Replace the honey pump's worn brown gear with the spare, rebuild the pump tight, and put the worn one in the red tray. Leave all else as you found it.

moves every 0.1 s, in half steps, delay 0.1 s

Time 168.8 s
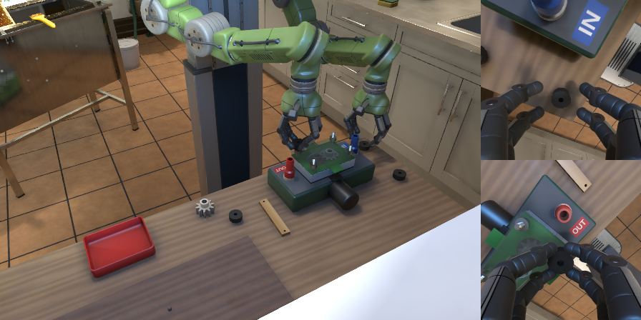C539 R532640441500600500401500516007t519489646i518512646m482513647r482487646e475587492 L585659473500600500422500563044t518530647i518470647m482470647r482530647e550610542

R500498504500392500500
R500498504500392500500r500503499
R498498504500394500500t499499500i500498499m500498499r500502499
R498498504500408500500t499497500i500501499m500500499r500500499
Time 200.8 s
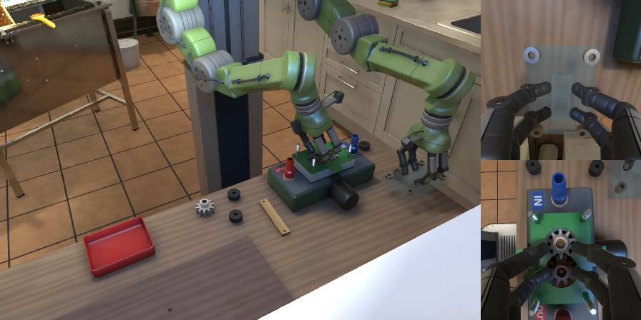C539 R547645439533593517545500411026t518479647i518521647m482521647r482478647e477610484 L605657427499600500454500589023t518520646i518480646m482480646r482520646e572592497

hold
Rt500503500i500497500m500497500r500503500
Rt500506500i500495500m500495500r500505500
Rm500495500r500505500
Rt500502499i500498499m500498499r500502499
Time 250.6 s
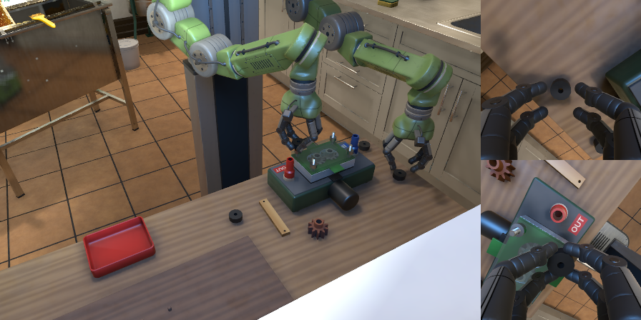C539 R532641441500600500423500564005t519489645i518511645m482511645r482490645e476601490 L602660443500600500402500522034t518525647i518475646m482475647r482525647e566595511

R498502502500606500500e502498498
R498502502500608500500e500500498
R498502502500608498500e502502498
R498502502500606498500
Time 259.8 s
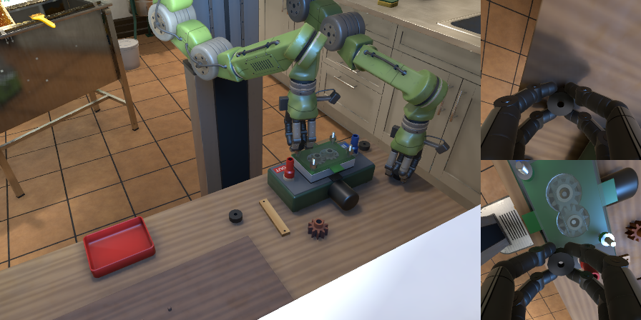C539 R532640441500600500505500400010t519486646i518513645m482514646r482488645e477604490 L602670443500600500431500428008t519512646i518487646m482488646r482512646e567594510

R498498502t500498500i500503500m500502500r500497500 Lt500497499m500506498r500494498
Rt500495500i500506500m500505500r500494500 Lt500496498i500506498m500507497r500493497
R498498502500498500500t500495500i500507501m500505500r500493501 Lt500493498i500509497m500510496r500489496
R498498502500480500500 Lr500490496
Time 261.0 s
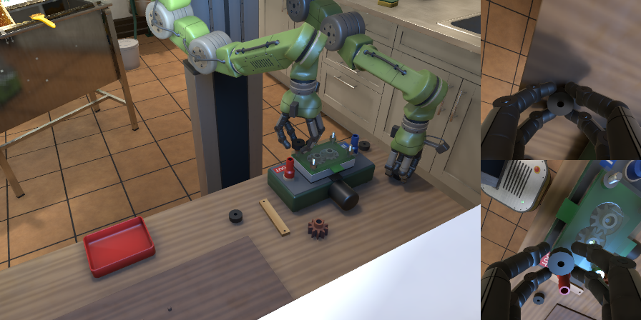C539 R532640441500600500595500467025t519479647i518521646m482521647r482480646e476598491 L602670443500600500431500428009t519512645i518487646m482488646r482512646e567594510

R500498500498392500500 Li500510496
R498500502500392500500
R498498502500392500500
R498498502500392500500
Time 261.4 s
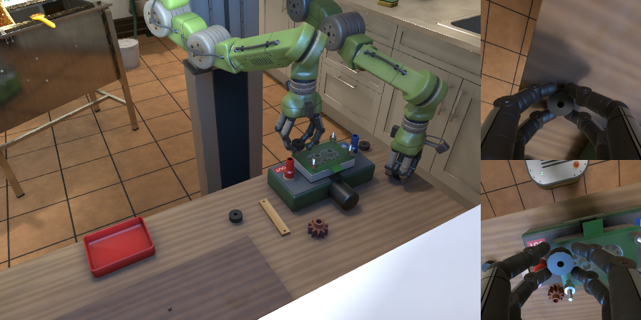C539 R532640441500600500589499546025t519479647i518521646m482521647r482480646e475594492 L602670443500600500431500428008t519512645i518488645m482488645r482511645e567594510

R498498502500392500500e502496498
R498498500498394500500
R498498500498394500500
R498498502500392502500
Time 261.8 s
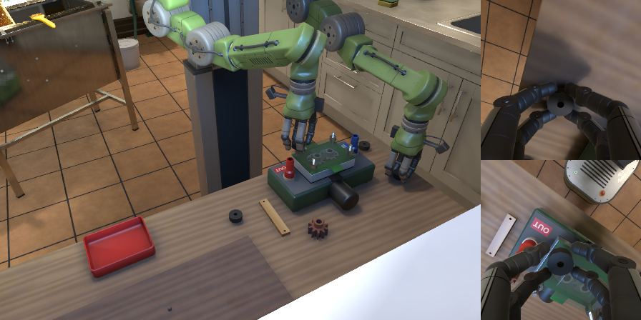C539 R532640441501600500528500596025t519479647i518521646m482521647r482480646e475592492 L602670443500600500431500428008t519512645i518488645m482488645r482511645e567595511

R498500502500392502500
R498498502500392500500
R498498502500392500500
R498498502500392500500
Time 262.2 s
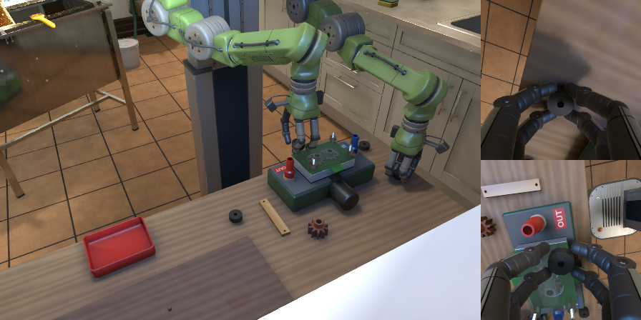C539 R532640441500600500450500587025t519480647i518521646m482521647r482480646e474588492 L602670443500600500431500428008t519512645i518488645m482488645r482511645e567595510

R498500502500392500500
R498500502500392500500
R498498502500392500500
R498498502500392500500
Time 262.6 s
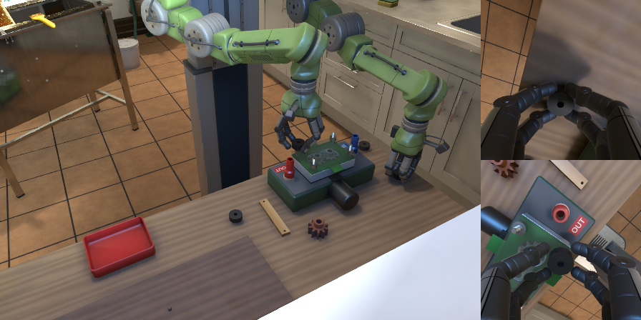C539 R532640441500600500403500524025t519480647i518521646m482521647r482480646e474588492 L602670443500600500431500428008t519512645i518488645m482488645r482511645e567595510

R498498502500392500500t500502500m500498500
R498500502500392500500t500506500i500496501m500494500r500504501
R498500500500392500500
R498498500500404500500t500505500i500496500m500494500r500504500
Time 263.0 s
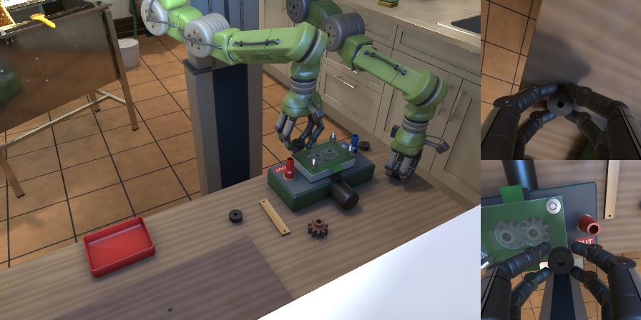C539 R532640441500600500416500446020t519483647i518520647m482518647r482481647e474588492 L602670443500600500431500428008t519512645i518488645m482488645r482511645e567595510

R500498502500424500500i500494500r500505500
R498498502500452500500t500504498i500494498m500494498r500506498
R498498502t500507497i500490496m500490496r500510496
Rt500507497i500491496m500490496r500509496
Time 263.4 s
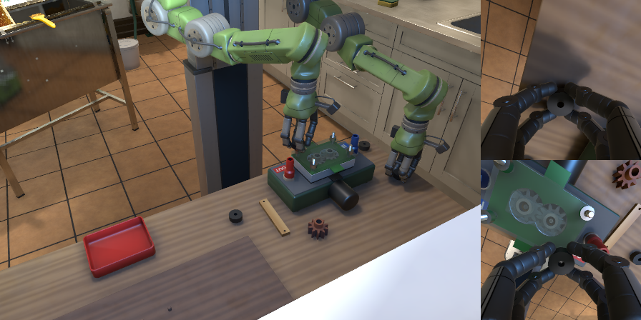C539 R532640441500600500450500413011t519487646i518514646m482513646r482486646e474588492 L602670443500600500431500428008t519512645i518488645m482488645r482511645e567595510

R500498502500500498500t499505498i500493497m500493497r500507497
Ri500493497
Rt499505498i500492497m500492497r500508497
Rt500506498i500491497
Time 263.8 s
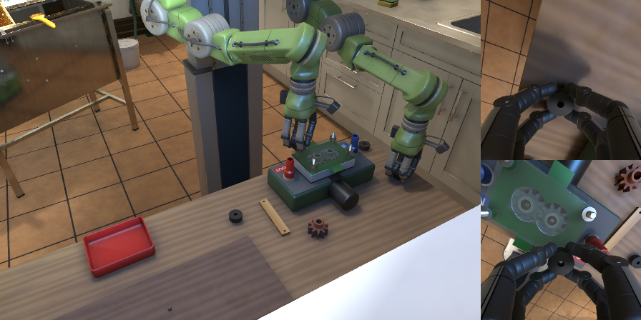C539 R532640441500600500451500413009t519489646i518513646m482511646r482487645e474588492 L602670443500600500431500428008t519512645i518488645m482488645r482511645e567595510

hold
R498498502500508500500i500490496m500491496r500509497e504510496 Le502498498
R498498502500532500500t500507497i500489495m500490495r500510496
R498498502500560500500m500489495
R498498502500584500500i500490496
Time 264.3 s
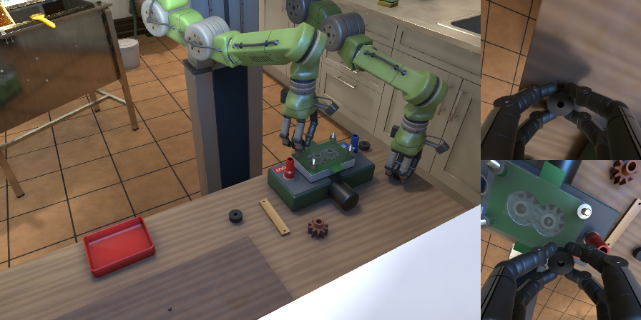C539 R532640441500600500432500427008t519489646i518513645m482511645r482488645e474591492 L602670443500600500431500428008t519512645i518488645m482488645r482511645e567595511

R498498502500600500500
R498496502500608500500
R498496502500608500500
R498498502500608500500
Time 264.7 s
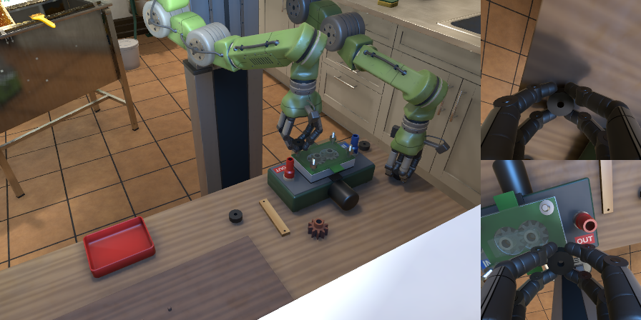C539 R532640441500600500400500496008t519489646i518513646m482511645r482488645e475595491 L602670443500600500431500428008t519512645i518488645m482488645r482511645e567595511

R498498502500608500500
R498498502500608500500
R498498502500608500500
R498498502500608500500e504508496
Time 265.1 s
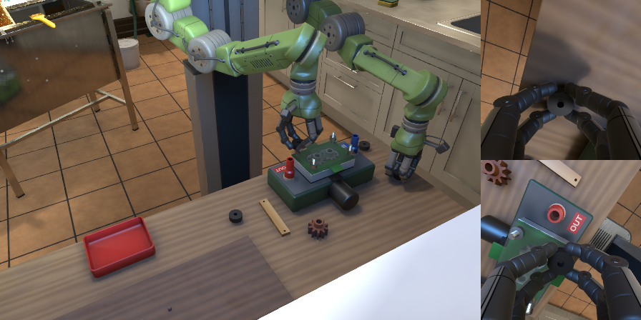C539 R532640441500600500428500569008t519489646i518513645m482511645r482488645e476599491 L602670443500600500431500428008t519512645i518488645m482488645r482511645e567595511

R498498502500608500500
R498498502500608500500e506502498
R498498502500608500500e504498498
R498498502500608500500e504496498
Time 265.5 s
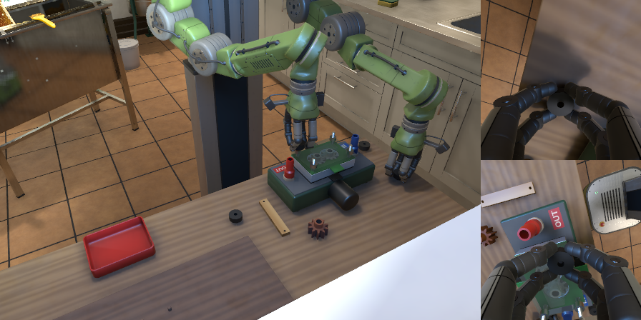C539 R532640441500600500500500600008t519489646i518513645m482511645r482488645e476600490 L602670442500600500431500428008t519512645i518488645m482488645r482511645e567594510

R498498502500608500500e502500498
R498498502500608500500e504500498
R498498502500608500500e502498498
R498498502500608498500e500498500
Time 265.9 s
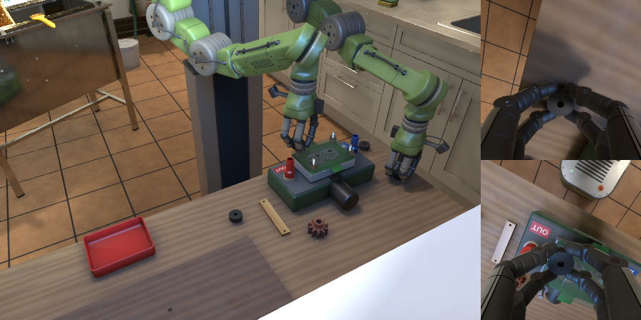C539 R532640441500600500573500569008t519489646i518513645m482511645r482488645e476600490 L602670443500600500431500428008t519512645i518488645m482488645r482511645e567594510

R498498502500608498500e500500500
R498498502500608500500e502500498
R498498502500608500500e502500498
R498498502500608500500e502500498
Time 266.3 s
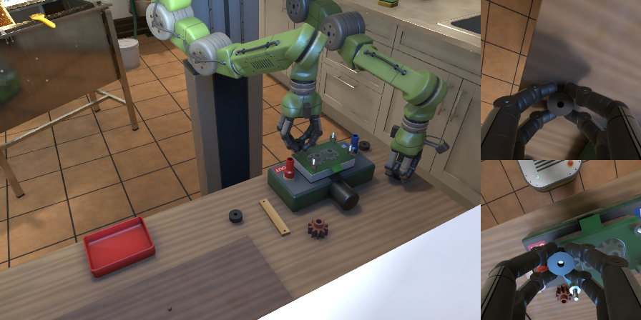C539 R532640441500600500600500495008t519489646i518513645m482511645r482488645e476600490 L602670442500600500431500428008t519512645i518488645m482488645r482511645e567594510

R498498502500608500500e502500498
R498498502500608500500e502502498
R498498502498608498500e500502500
R498498502498610498500
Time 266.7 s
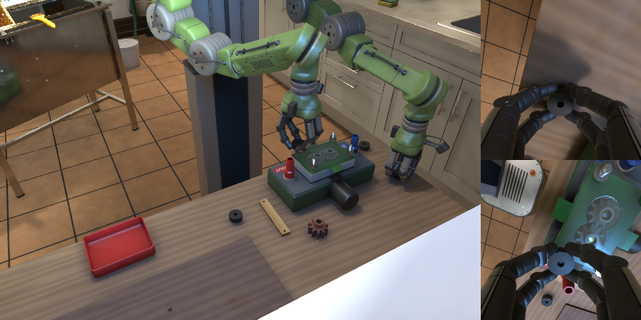C539 R532641441500600500565500424008t519489646i518513645m482511645r482488645e476600490 L602670443500600500431500428008t519512645i518488645m482488645r482511645e567594510

R498498502500604500500t500505498i500494498m500493498r500506498 Lt500493497i499509497m499510496r499489496
R498498502500586500500t500501500i500498500m500498500r500501500
R498498502500564500500t500499500i500501500m500501500r500499500
R498498502500534500500t500498500i500501500r500499500
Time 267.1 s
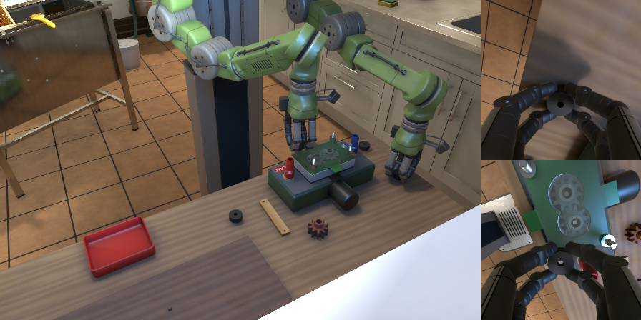C539 R532640441500600500506500400010t519488646i518513646m482512646r482487646e477603490 L602670443500600500431500428008t519511645i518487646m482488645r482511645e567594510

Ri500502499m500502499r500498499
Rt500498500i500503500m500502500r500497500
Rt500493500i500507500m500506500r500493500
R498498502500496500500t499493500i500507500m500507500r500493501
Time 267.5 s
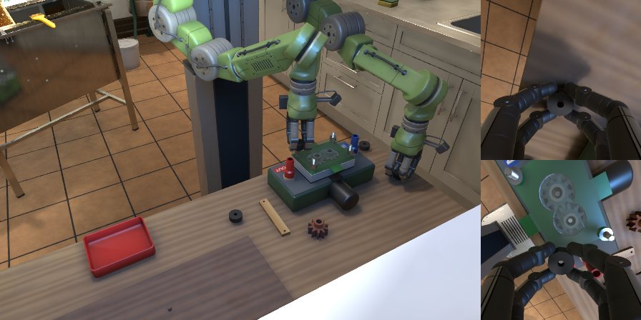C539 R532640441500600500502500400016t519485646i518517646m482515646r482484645e477603490 L602670443500600500431500428008t519511645i518487646m482488645r482511645e567594510

R498498502500474500500i500504501r500496501
R498500502500446500500m500503501r500498501
R498500502500418500500
R500498502500402500500e496478504 Le502502498
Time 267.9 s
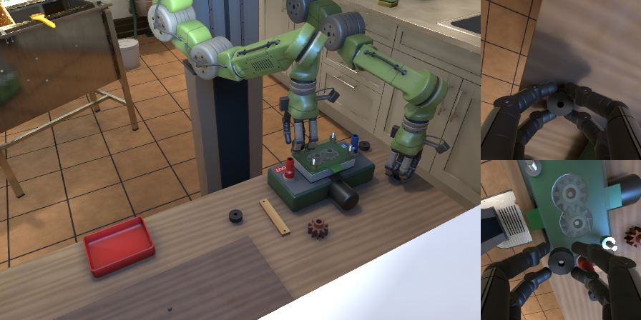C539 R532640441500600500538500408026t518479646i518521647m482521647r482479647e477602490 L602670443500600500431500428008t519511645i518487646m482488645r482511645e567594510

R500498502500394500500
R498500500500392500500t500500501
R498500500500394500500
R498498502500394500500
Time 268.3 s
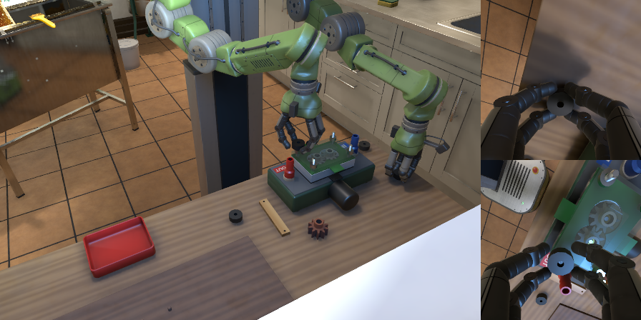C539 R532640441500600500593500463025t518479647i518521647m482521647r482479647e476597491 L602670443500600500431500428008t519511645i518487646m482488645r482511645e567595510

R498498502500392500500
R498498502500392500500
R498498502500394500500
R498500502500394500500e500498500
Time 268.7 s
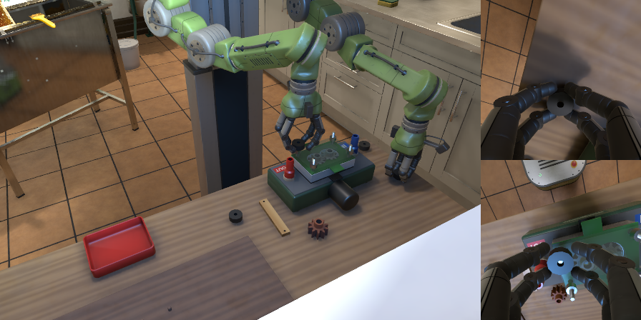C539 R532640441500600500591500541025t518479647i518521647m482521647r482479647e475594491 L602670443500600500431500428008t519511645i518487646m482488645r482511645e567595510

R498500502500392500500
R498498500500392500500e502498498
R498498502500392500500e502500498
R498498502498392500500e502502498
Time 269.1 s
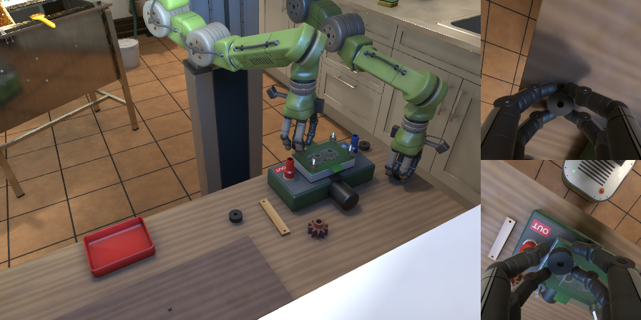C539 R532640441500600500533500594025t518479647i518521647m482521647r482479647e475594491 L602670443500600500431500428008t519511645i518487646m482488645r482511645e567595511

R498498502498392500500
R498498502500394500500e504502498 Le502498498
R498500502500394502500e504506496
R498498500500392500500
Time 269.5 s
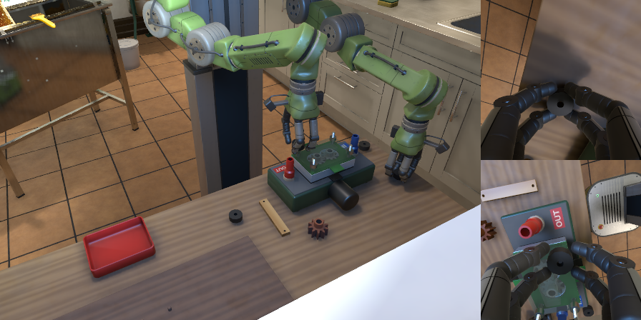C539 R532640441500600500455500590025t518479647i518521647m482521647r482479647e475594491 L602670443500600500431500428008t519511645i518487646m482488645r482511645e567595511

R498498502500392500500
R498500502500392500500
R498500502500392500500
R498498502500392500500
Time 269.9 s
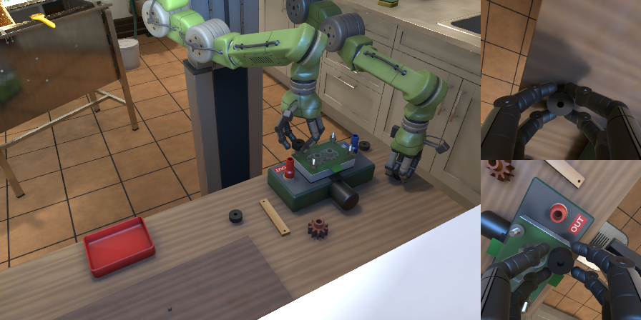C539 R532640441500600500404500529025t518479647i518521647m482521647r482479647e475590492 L602670443500600500431500428008t519511645i518487646m482488645r482511645e567595511

R498498502498394500500
R498498500498394500500t500504500i500497500m500497500r500503500
R498498502500392500500t500506500i500495500m500494500r500505500
R498500502500396500500t500506500i500495500r500505500
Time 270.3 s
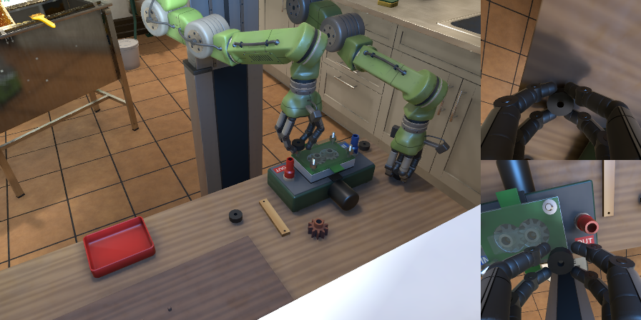C539 R532640441500600500413500451020t518482647i518519647m482519647r482481647e474589492 L602670443500600500431500428008t519511645i518487646m482488645r482511645e567595511

R498500502500410500500t500505500i500495500m500494500r500505500
R498498500500430500500t500503499i500496499m500496499r500503499
R498498500500462500500t500506498i500492497m500492497r500508497
R498498502500488500500t500507497i500489496m500490496r500511496
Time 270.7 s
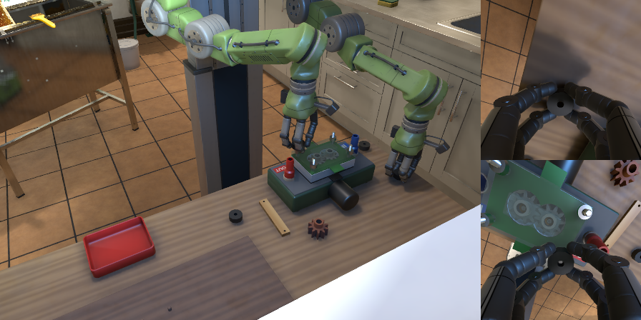C539 R532640441500600500448500415011t518487647i518515646m482513646r482485646e474589492 L602670443500600500431500428008t519511645i518487646m482488645r482511645e567595511

R498498502500498500500t500505498i500492497m500493497r500509497
hold
R498498502500504500500m500495498r500507497
R498498502500528500500
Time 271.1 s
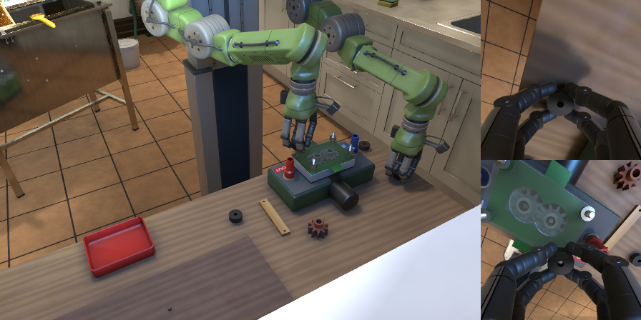C539 R532640441500600500447500415009t519488646i518514646m482512646r482486646e474589492 L602670443500600500431500428008t519511645i518487646m482488645r482511645e567595511

R498498502500554500500
R498498502500580498500
R498498502500598498500
R498498502500606500500t500505497i500493497m500494497
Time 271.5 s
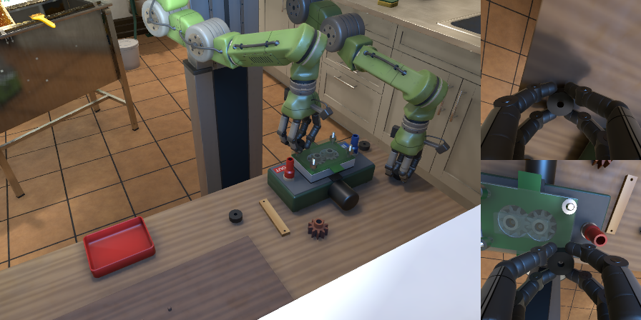C539 R532641441501600500411500455009t519488646i518513646m482512646r482487645e475592492 L602670443500600500431500428008t519511645i518487646m482488645r482511645e567595511

R498498502500608500500t500506498i500491497m500492497r500508497
R498498502500608500500t500507497i500490496m500491496r500510496
R498498502500608500500
R498498502500608500500i500490496
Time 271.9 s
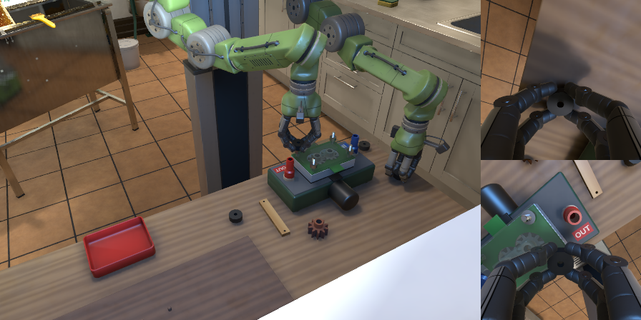C539 R532641441500600500406500534008t519489646i518513646m482511645r482487645e475596491 L602670443500600500431500428008t519511645i518487646m482488645r482511645e567595511

R498498502500608500500r500510496
R498498502500606500500
R498498502500606500500e504510496
R498498502500608500500e504502498
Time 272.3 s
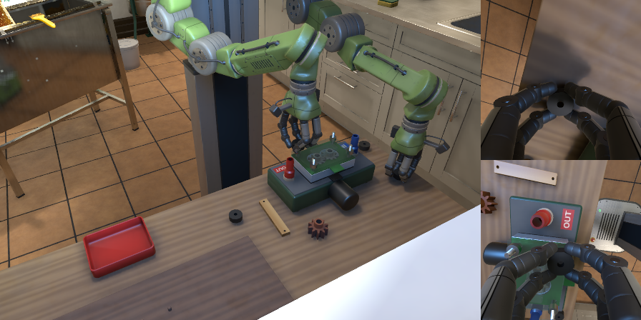C539 R532641441500600500459500591007t519489646i518512646m482511645r482487645e476600490 L602670443500600500431500428008t519511645i518487646m482488645r482511645e567595511

R498498502500608500500e502500498
R498498502500608500500e502498498
R498498502500608500500e502498498
R498498502500606500500e502500498
